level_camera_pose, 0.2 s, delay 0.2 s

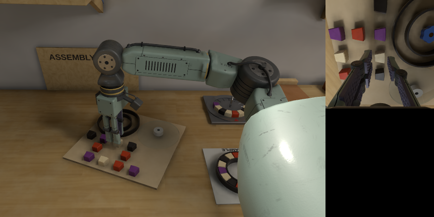R -125 486 565, 0 100 -1, 34 1 94, 29. Base. Camera 543, 2 57 82, 100 -3 0
R469621391500600499534501594029 B500500500

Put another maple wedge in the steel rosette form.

R469627391500600500533501594029
